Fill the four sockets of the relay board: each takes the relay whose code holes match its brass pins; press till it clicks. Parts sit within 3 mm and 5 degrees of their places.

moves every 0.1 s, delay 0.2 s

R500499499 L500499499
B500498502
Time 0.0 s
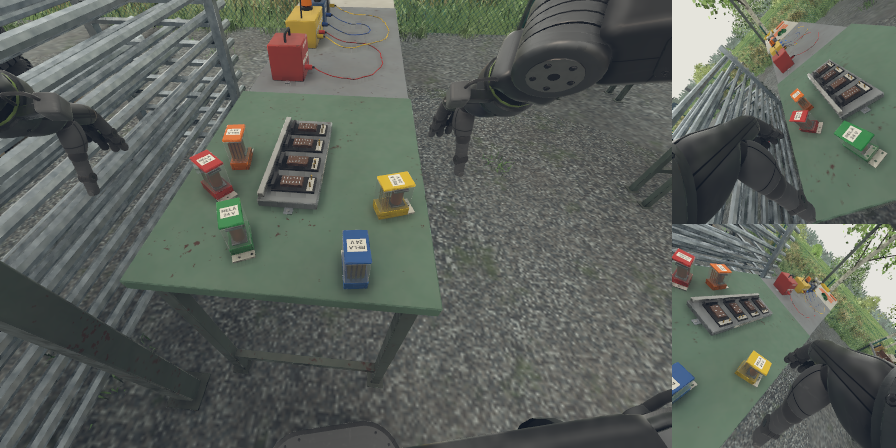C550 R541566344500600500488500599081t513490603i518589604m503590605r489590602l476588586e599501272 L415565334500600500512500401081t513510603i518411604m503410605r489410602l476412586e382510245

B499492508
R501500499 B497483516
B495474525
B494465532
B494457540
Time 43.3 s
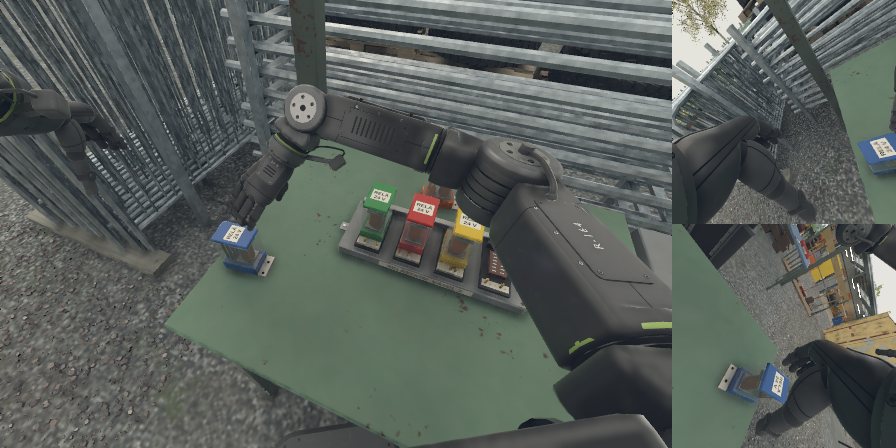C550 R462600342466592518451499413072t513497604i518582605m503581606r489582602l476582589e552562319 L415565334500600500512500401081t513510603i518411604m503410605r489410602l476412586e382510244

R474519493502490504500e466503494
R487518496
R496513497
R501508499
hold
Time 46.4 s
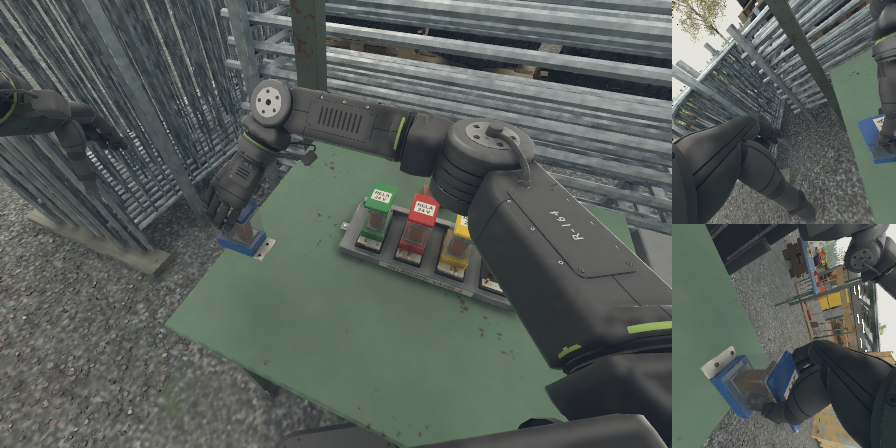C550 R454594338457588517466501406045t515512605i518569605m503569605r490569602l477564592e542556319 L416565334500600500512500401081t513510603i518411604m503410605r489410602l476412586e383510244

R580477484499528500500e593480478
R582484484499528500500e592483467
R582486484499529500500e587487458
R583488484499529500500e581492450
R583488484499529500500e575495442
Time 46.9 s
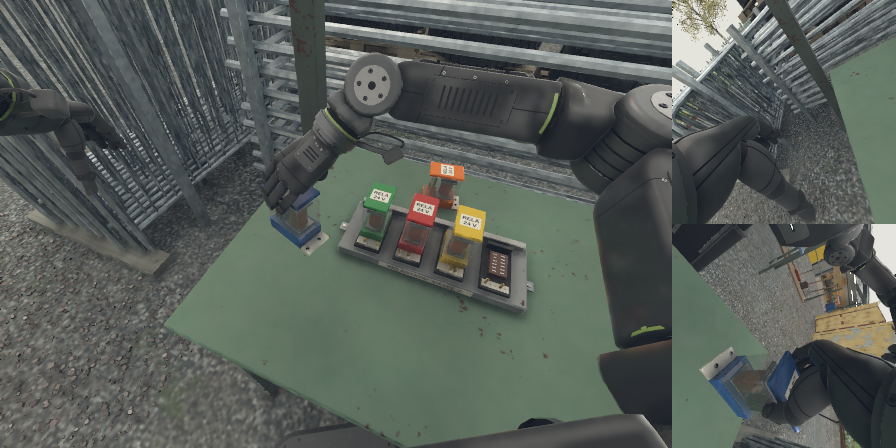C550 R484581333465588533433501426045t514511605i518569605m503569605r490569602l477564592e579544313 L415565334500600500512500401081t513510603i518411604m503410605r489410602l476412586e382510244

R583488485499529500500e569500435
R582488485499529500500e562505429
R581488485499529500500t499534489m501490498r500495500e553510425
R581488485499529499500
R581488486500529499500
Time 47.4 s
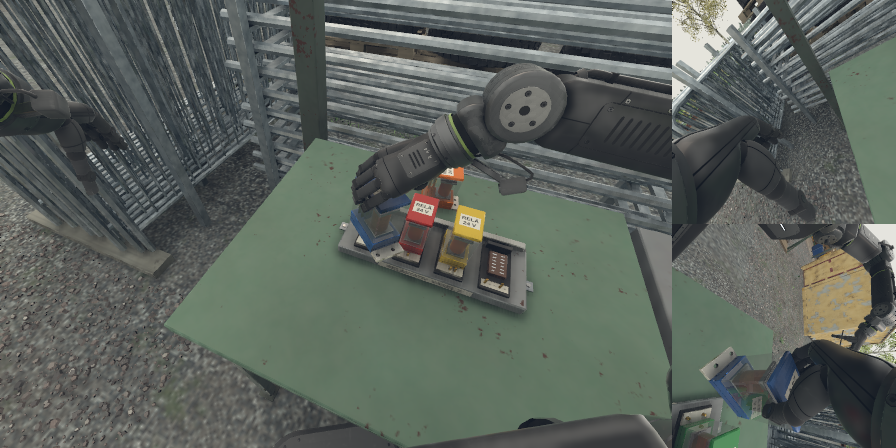C550 R519576328481588544408500460045t514511605i518569605m503569605r490569602l477564592e610543289 L415565334500600500512500401081t513510603i518411604m503410605r489410602l476412586e382510244

R581488486500529499500
R581490487500529500500
R581492488499529500500
R579503493499529499500
R574518500499528499500e499520447
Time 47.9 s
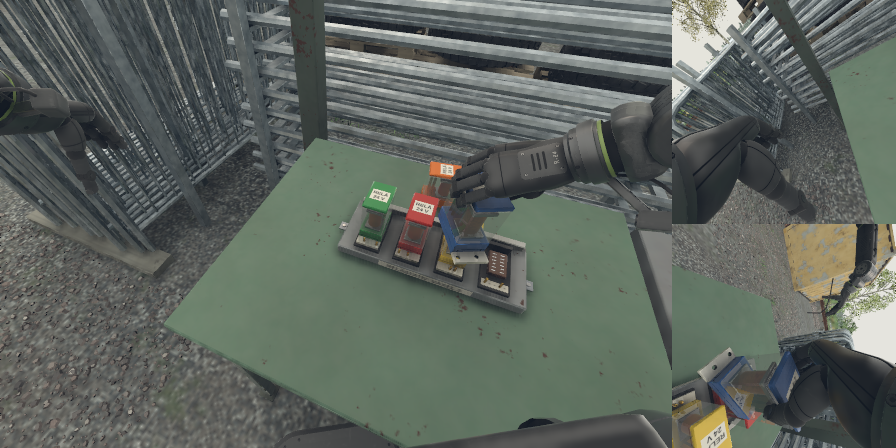C550 R550572323498588548400500496045t512511604i518569605m504569605r490569602l477564592e625551256 L415565334500600500512500401081t513510603i518411604m503410605r489410602l476412586e382510244

R561538510499524499500e497515463
R542556519500519499500
R525563522500513499500
R514560519
R508547512
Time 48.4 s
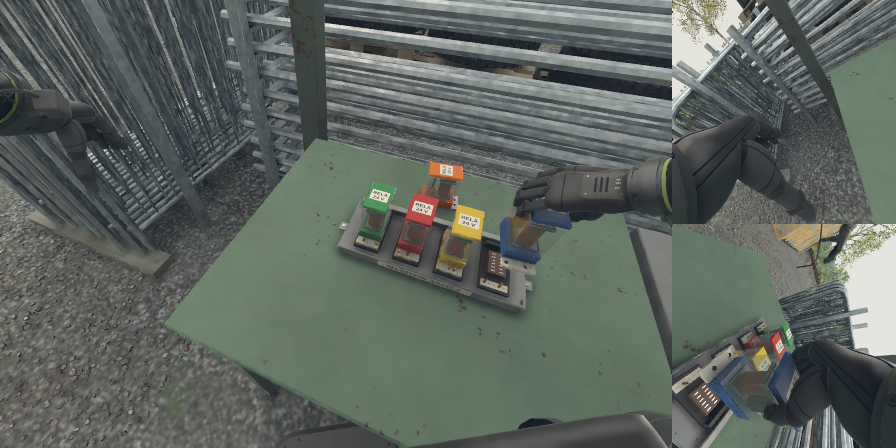C550 R579585326515589544406499534045t512511604i518568605m504569605r490569602l477564592e625559235 L415565334500600500512500401081t513510603i518411604m503410605r489410602l476412586e382510245

R504532505
R501519501
R500509499
Rt502534490i499480496m500490499
hold
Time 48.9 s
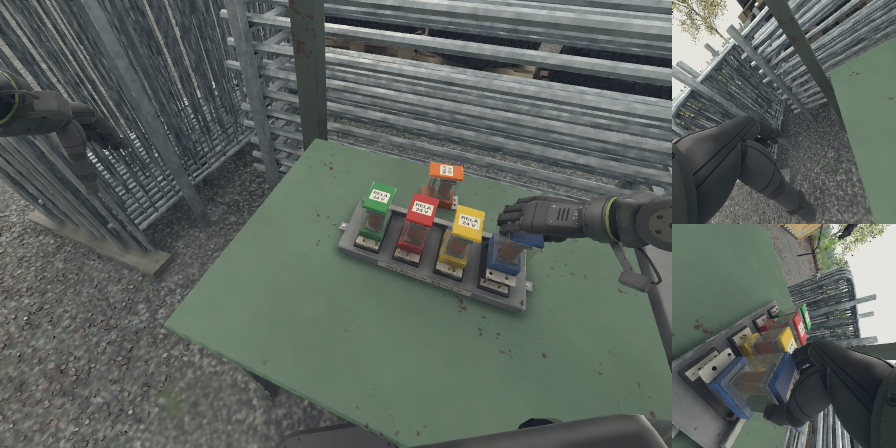C550 R582602330518588543408500538045t512511604i518568605m504569605r490569602l477564592e626558236 L415565334500600500512500401081t513510603i518411604m503410605r489410602l476412586e382510245

hold
hold
R500499498
R501501498500501500500
R501503498499501500500
R501504498t502533490r500495499
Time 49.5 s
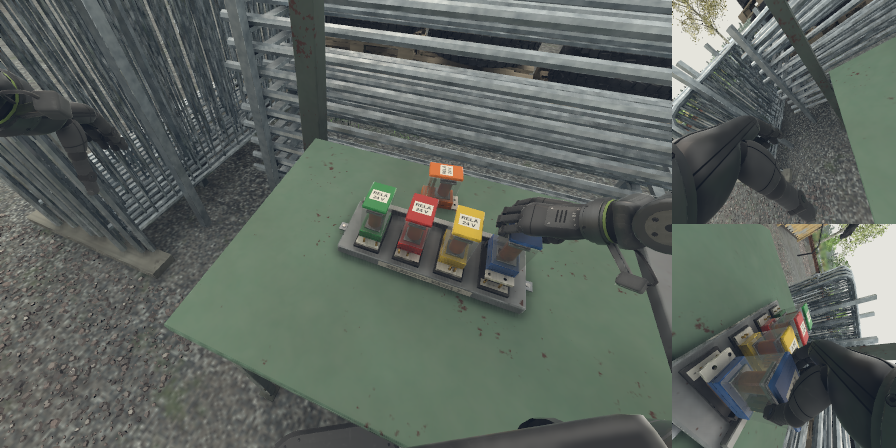C550 R582603330518588543408500538045t512511604i518569605m504569606r490569602l477564592e626557236 L415565334500600500512500401081t513510603i518411604m503410605r489410602l476412586e382510245

R500505498
R499505498
R499506498
R499505499e500504501
R499505499
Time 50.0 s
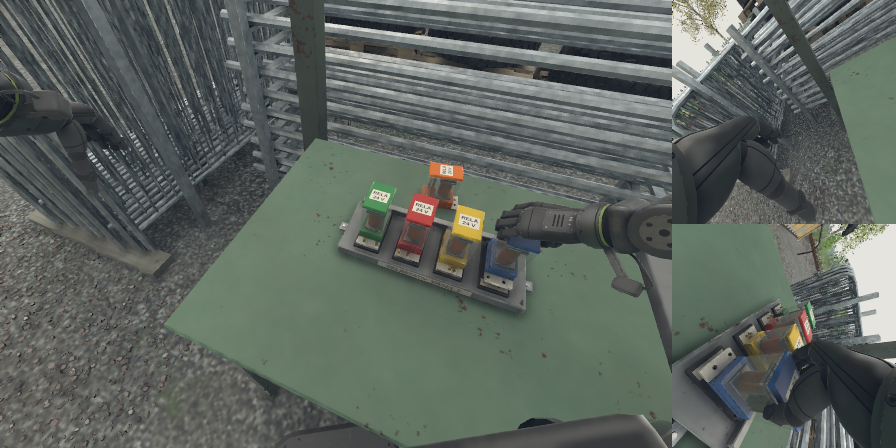C550 R583606330518589542408500539045t512511604i518569605m504569606r489569602l477564592e626557237 L415565334500600500512500401081t513510603i518411604m503410605r489410602l476412586e382510245

R499505499
R500505499
R500505498
R500505498
R499506498
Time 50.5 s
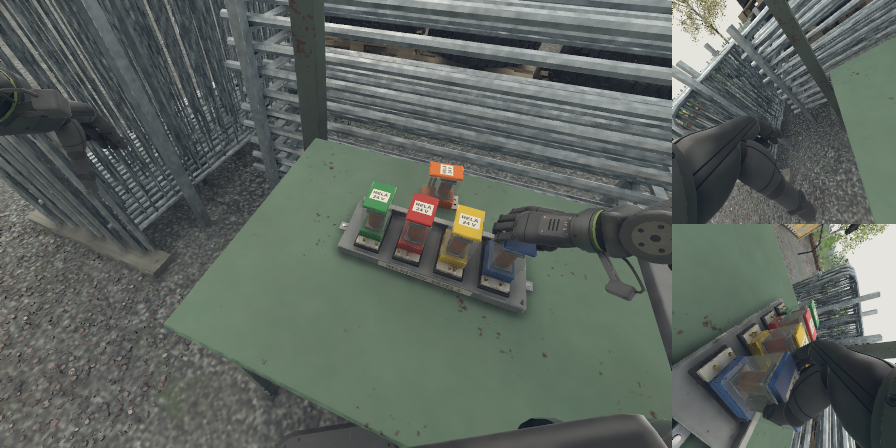C550 R583608330518589542408500539045t512511604i518569605m504569606r489569602l477564592e626558237 L415565334500600500512500401081t513510603i518411604m503410605r489410602l476412586e382510245

R500508499
R500510499
R501511499t504533491i500481497m500491498
R501499500500500500500
R501498500499500500500
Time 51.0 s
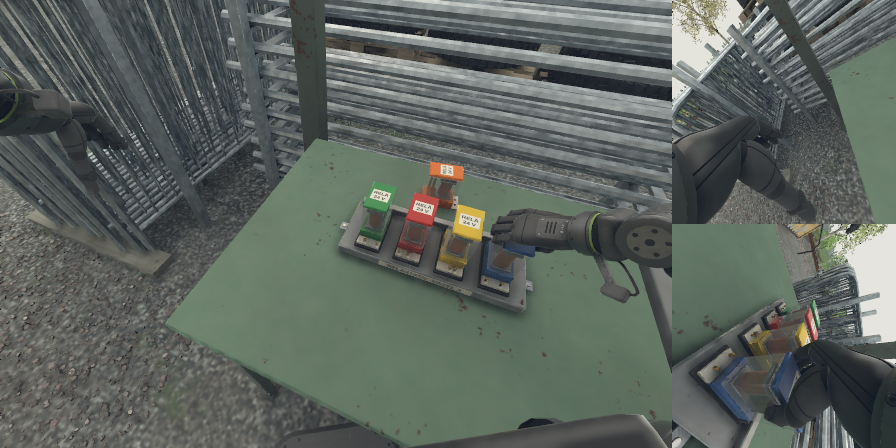C550 R583610331518588543408500539045t510511604i517568605m503569605r489569602l477564592e626558238 L415565334500600500512500401081t513510603i518411604m503410605r489410602l476412586e383510246

R501498500
hold
hold
hold
R500497498t503534490i499480496m500490498
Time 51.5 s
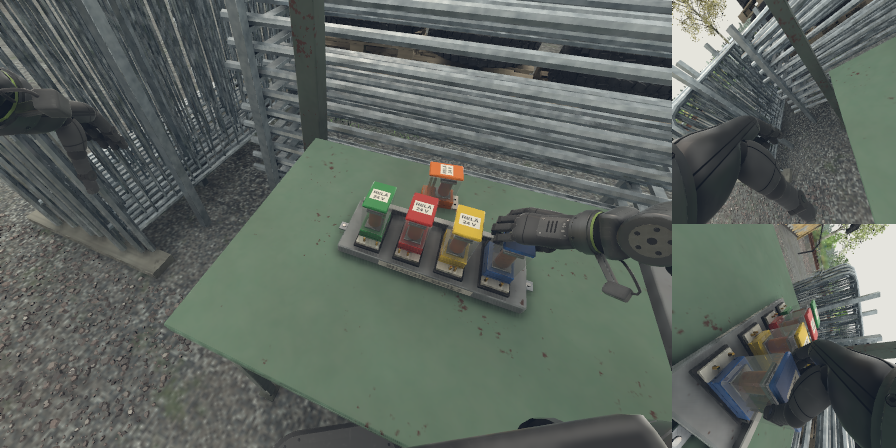C550 R583609330518589543408500539045t512511604i518568605m503569605r489569602l477564592e626558237 L415565334500600500512500401081t513510603i518411604m503410605r489410602l476412586e382510245

R500495498
hold
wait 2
R500497499t501527494i500485498m500492499r500496500
Rt500509499i500495500m500497500r500499500
Rt500499500i500501500m500501500r500501500l500501500
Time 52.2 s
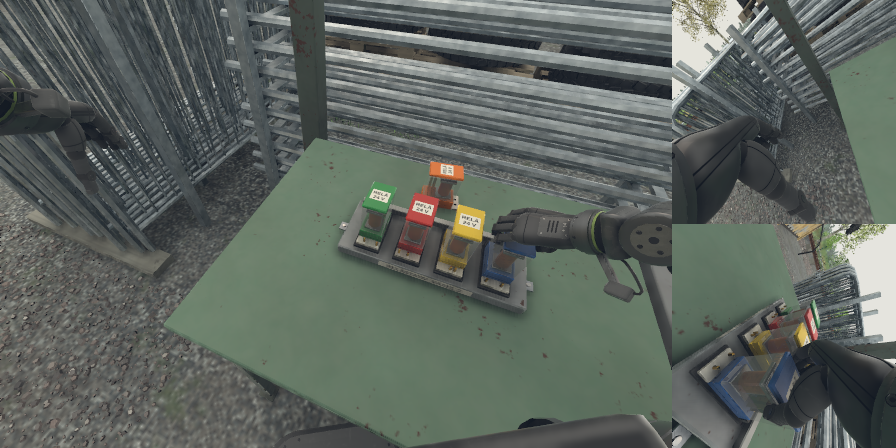C550 R583609330518589542408501539045t512511604i517569605m503569605r490569602l477564592e626558237 L415565334500600500512500401081t513510603i518411604m503410605r489410602l476412586e382510244

R500496499t500499500r500501500l500502500
R500495499t500498500i499501500m500502500r500502500l500503500
R500494498t500498500i500502500m500502500r500502500l500503500
R500487498t500494500i500505500m500505500r500505500l500507500
R502478497t500490500i500510500m500510500r500510500l500513498
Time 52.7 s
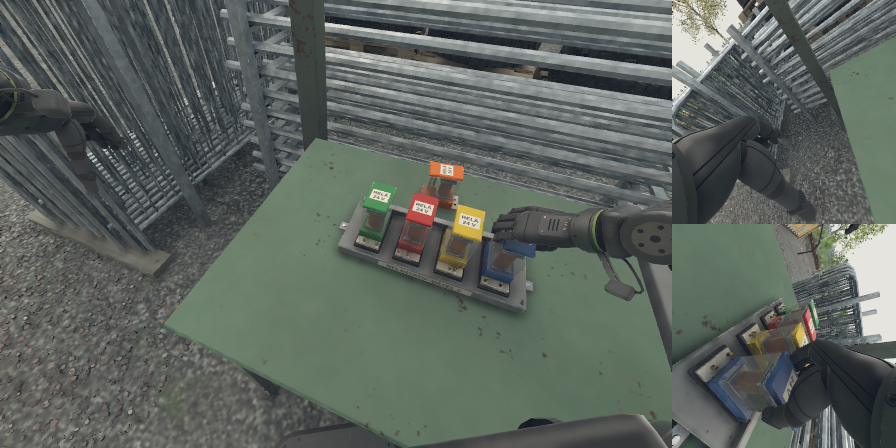C550 R583608330518589543408500539051t512508604i517571605m503571606r490572602l477566592e626558237 L415565334500600500512500401081t513510603i518411604m503410605r489410602l476412586e382510245

R507465494t500489500i500510500m500511500r500511500l500513497
R514456489t500493500m500506500r500507500
R524453480i500501500m500501499r500501500e496509475
R533456473e494511470
R534466472t500501500e493512472
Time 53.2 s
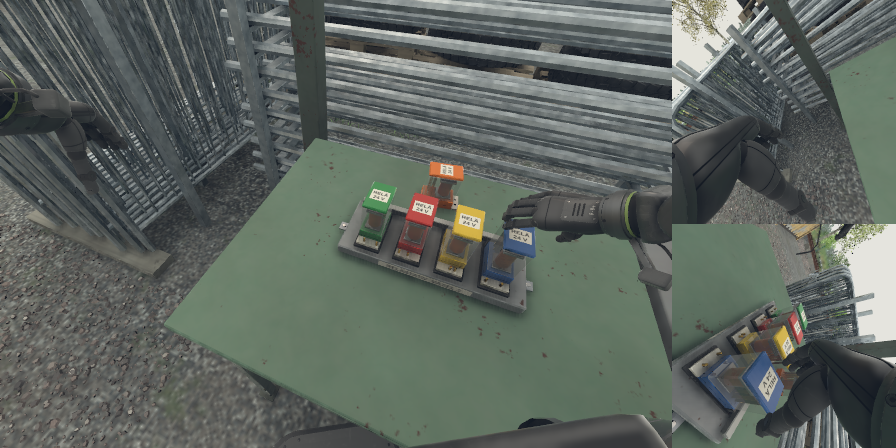C550 R586596328518588543408500539074t512496604i517583605m503583606r490583602l477582589e625558234 L415565334500600500512500401081t513510603i518411604m503410605r489410602l476412586e382510245

R530475476e494508477
R522485483e495507487
R515491489e497504491
R508495493
hold
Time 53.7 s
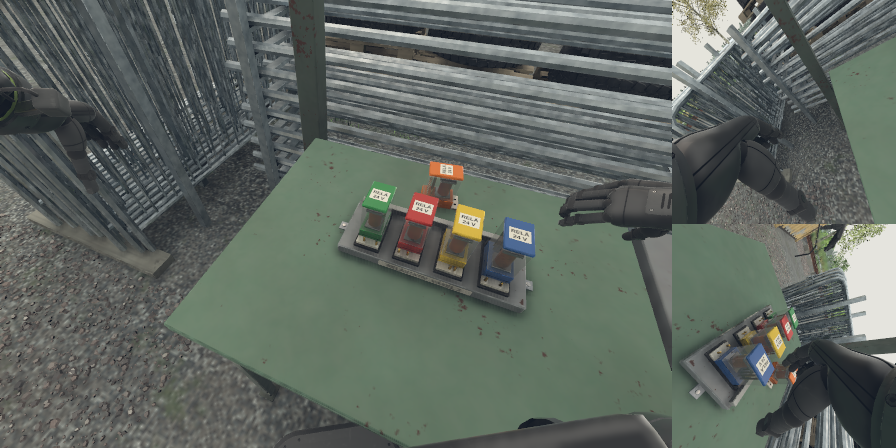C550 R598584319518588543408500539072t512497604i517582605m503582605r490582602l477582589e623562223 L415565334500600500512500401081t513510603i518411604m503410605r489410602l476412586e382510245

hold
hold
hold
hold
hold
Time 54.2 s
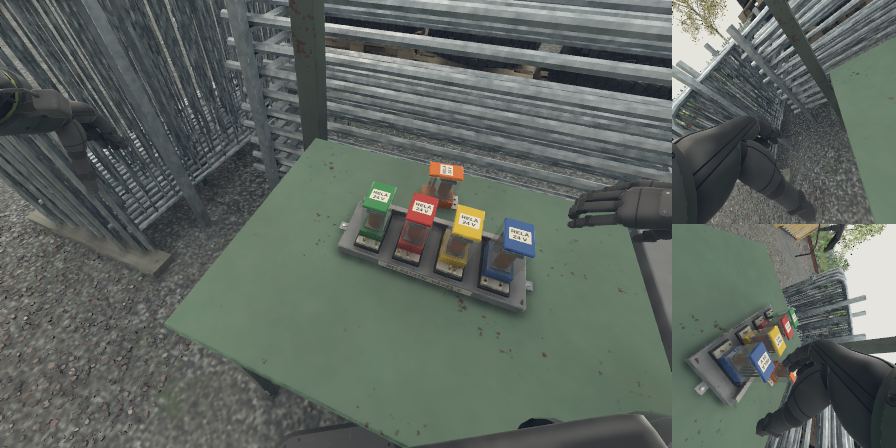C550 R599583318518589543408500539072t512497604i517582605m503582605r490582602l477582589e622563222 L415565334500600500512500401081t513510603i518411604m503410605r489410602l476412586e382510245

hold
hold
hold
hold
hold
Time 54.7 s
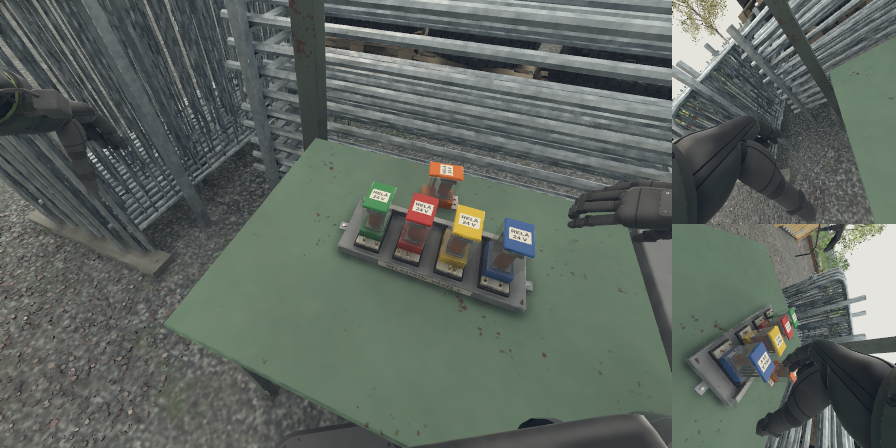C550 R599583318518589543408500539072t512497604i517582605m503582605r490582602l477582589e622563222 L415565334500600500512500401081t513510603i518411604m503410605r489410602l476412586e382510245

done
